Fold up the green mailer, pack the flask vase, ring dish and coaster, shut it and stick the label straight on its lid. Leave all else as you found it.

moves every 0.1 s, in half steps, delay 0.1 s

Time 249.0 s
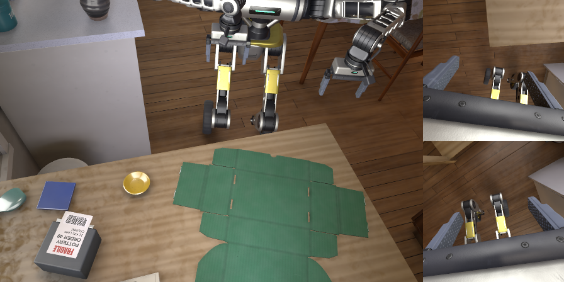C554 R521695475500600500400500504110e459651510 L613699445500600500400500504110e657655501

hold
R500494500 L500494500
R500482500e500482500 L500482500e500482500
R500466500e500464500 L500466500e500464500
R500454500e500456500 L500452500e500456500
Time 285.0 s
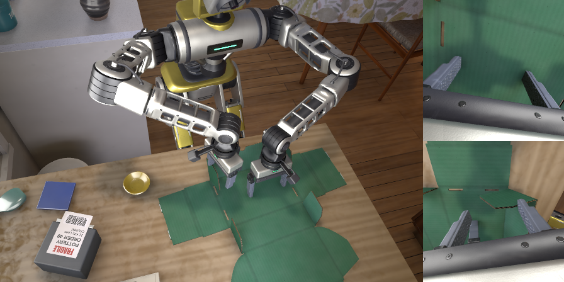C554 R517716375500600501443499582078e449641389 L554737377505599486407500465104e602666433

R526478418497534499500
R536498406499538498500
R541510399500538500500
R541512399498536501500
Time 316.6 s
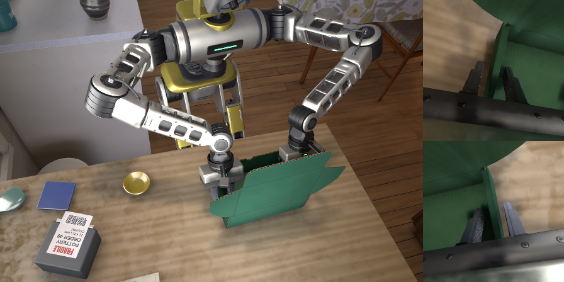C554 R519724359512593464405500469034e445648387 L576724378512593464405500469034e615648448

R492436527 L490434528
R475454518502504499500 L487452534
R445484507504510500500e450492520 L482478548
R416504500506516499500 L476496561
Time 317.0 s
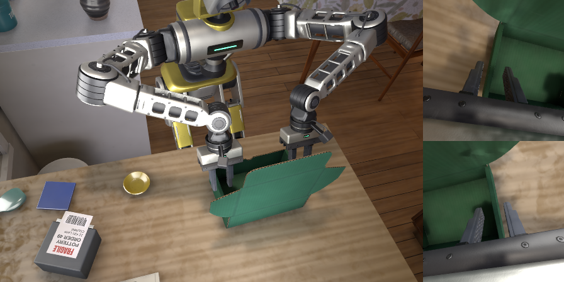C554 R516710364512593464405500470034e439643391 L574711384512592464405500469034e616641453

R399510497508520498500 L475502563
R392510497508522498500 L481502549
R390510498509522500500 L492502523
R392510497509522500500 L498500505
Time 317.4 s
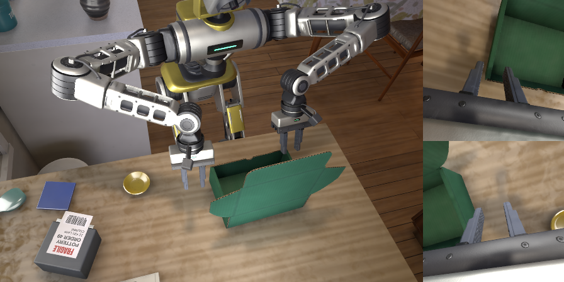C554 R492712364508595469401503486034e417649401 L568710397512592464405500469034e618638457

R393510498509522500500 L500500500
R392510497509520500500
R392510497509520500500
R390510498509522500500
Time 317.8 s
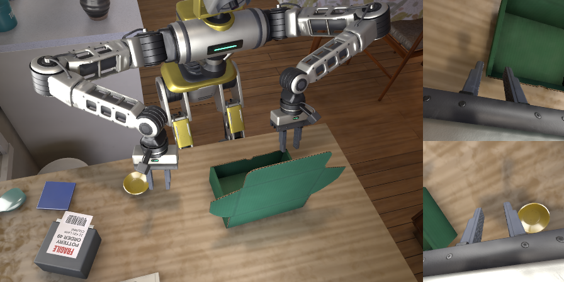C554 R471713363505596473400505499034e404657410 L568710397512593464405500469034e618638457

R390510498508522498500
R392510497506522499500
R392508497507522501500
R392508497509522500500
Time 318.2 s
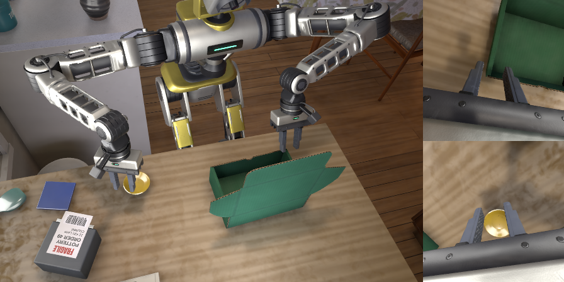C554 R447716363503598479401506516034e394669424 L568710397512593464405500469034e618638457

R392510497509522500500
R393510498509522500500
R393508498509522500500e494526526
R392508497507522501500e495520521
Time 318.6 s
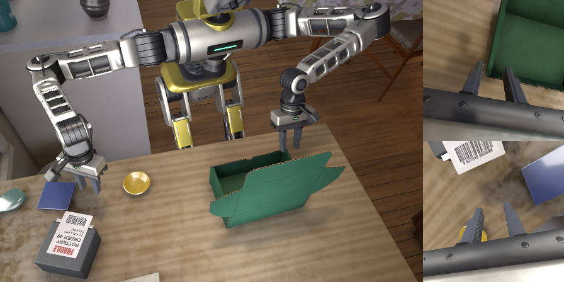C554 R424718362501599485406506532034e390676433 L568710397512593464405500469034e618638457

R392508497507520501500e498512513
R392508497509520500500e499506507
R392508497509522500500
R392510497507522501500
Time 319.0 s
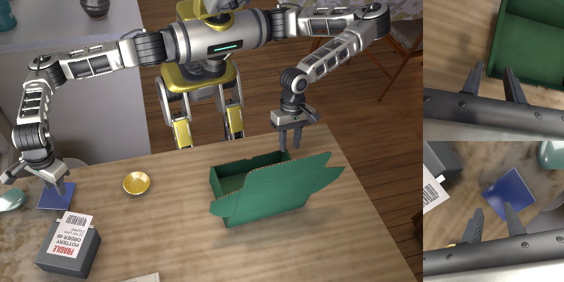C554 R400719362500600492412504547034e389680436 L569710397512593464405500469034e618638457

R393508496507522501500
R398506496507520501500
R408506497507518501500
R435504496504514500500
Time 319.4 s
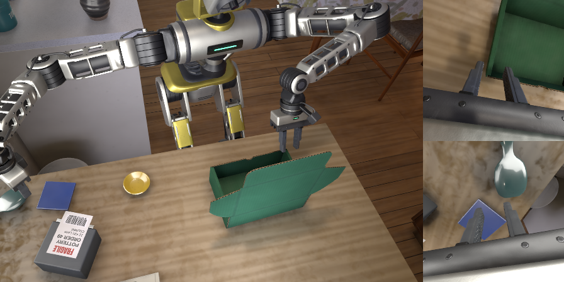C554 R377721362500600498421502561034e390676433 L568710397512593464405500469034e618638457

R470502495
hold
hold
R500500500499500503540
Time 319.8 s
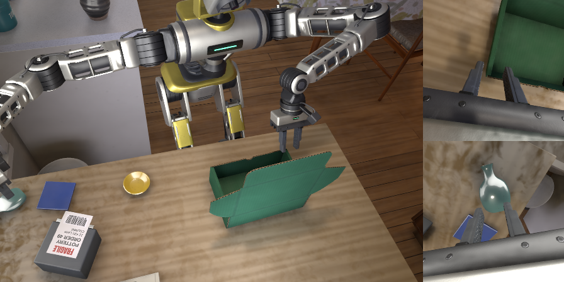C554 R368722361501600500425501566034e391673429 L569710397512593464405500469034e618638457

R500500500501500502540
R500498500500500500540
R501500497500500500519
R500500500
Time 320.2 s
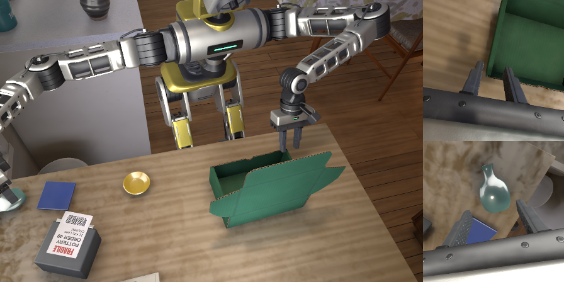C554 R368722361500600500425500566091e391673429 L568710397512593464405500469034e618638457

R500500500
R500504500
R497526499500496500500
R496550500500494500500
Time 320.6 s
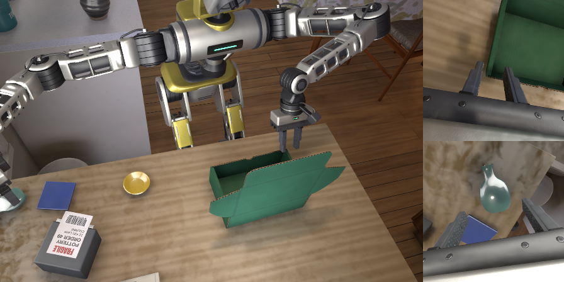C554 R368722361500600500425500566092e391673429 L568710397512593464405500469034e618638457

R496558502
R498552501500498500500
R498540501
R500528500
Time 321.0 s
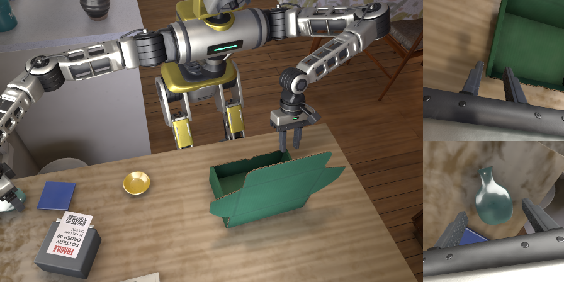C554 R367733361500600500423500563092e391673429 L568710397512593464405500469034e618638457

R500516500
hold
hold
hold
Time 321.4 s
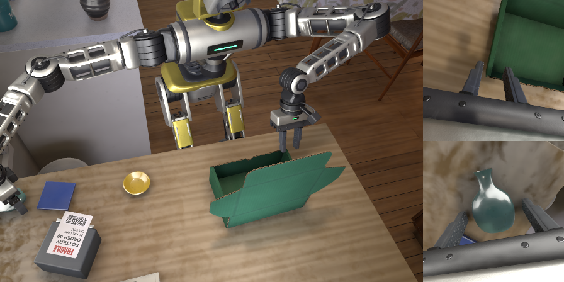C554 R367738362500600500423500563092e392673429 L568710397512593464405500469034e618638457

R500500500500500500464
hold
hold
hold
hold
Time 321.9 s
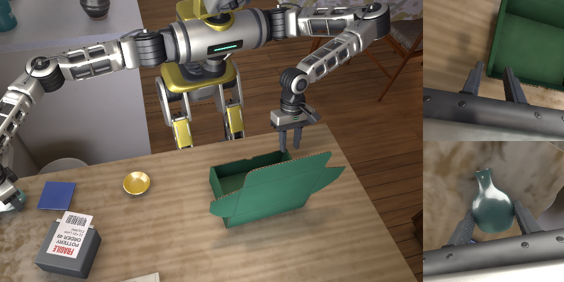C554 R367738361500600500423500563063e392673429 L568710397512593464405500469034e618638457

hold
R502484499
R502456499
R500436500
R498430501
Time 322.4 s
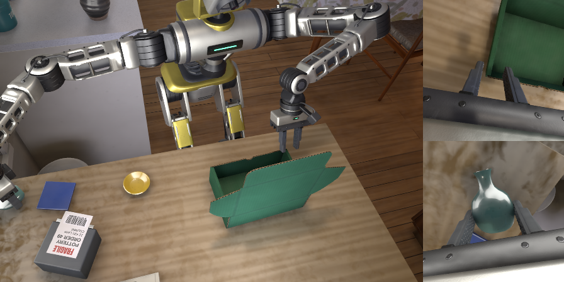C554 R367729361500600500422500563063e391673430 L568710397512593464405500469034e618638457

R500446500
R500476500500500500500
R500496500
hold
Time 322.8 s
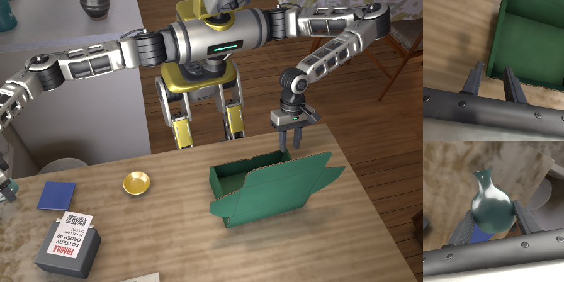C554 R367722361500600500422500563063e391673429 L568710397512593464405500469034e618638457

hold
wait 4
R505466502
R517434502
R550436505500504500500
